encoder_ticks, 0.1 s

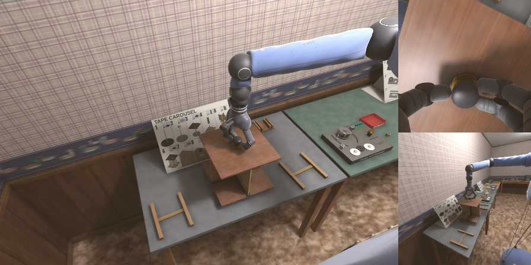R joints 93 9 -99 93 -81 2 144, 719 133 273, -1 1 -100, 86 51 0, 37, tips 0 -32 159, 15 28 160, -15 28 160. Torso joints 809. Base. Camera 30 354 1017, 73 -6 -68, -16 -98 -8
3104,2147,923,3111,1127,2075,3689,37,0,-32,159,15,28,160,-15,28,160,809,0,0,2048

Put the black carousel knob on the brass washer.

3105,2148,923,3112,1127,2074,3687,46,0,-35,159,15,33,159,-15,34,160,809,0,0,2048
